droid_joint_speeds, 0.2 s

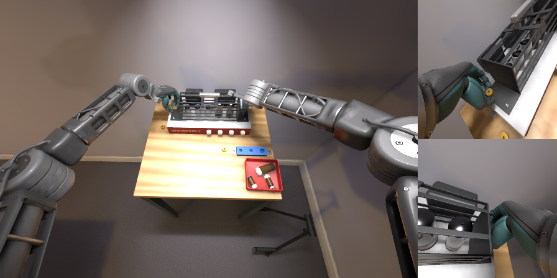R joints 97 19 -122 65 70 -50 85, 734 -151 74, 4 9 -100, 93 -36 0, 24, tips 15 28 124, 25 65 125, 7 70 126, -10 42 58. L joints 74 28 -77 53 86 -50 -8, 736 172 75, -5 -9 -99, -86 51 -1, 23, tips 16 -30 124, 23 -71 126, 5 -63 123, -10 -42 57. Torso joints 400. Head 1 59. Camera 228 2 649, 51 1 -86, 2 -100 0

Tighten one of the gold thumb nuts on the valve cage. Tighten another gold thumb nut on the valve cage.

[0.00, -0.02, 0.01, -0.02, 0.01, -0.01, 0.00, 0.70, 0.000, 0.000, 0.000, -0.005, -0.001, 0.000, 0.000, -0.008, -0.001, 0.000, -0.006, 0.015, 0.00, 0.02, 0.01, 0.01, 0.00, -0.01, -0.01, 0.68, 0.000, 0.000, 0.000, 0.001, 0.018, 0.000, 0.002, -0.012, 0.003, 0.000, 0.000, 0.018, 0.000, 0.00, 0.00]
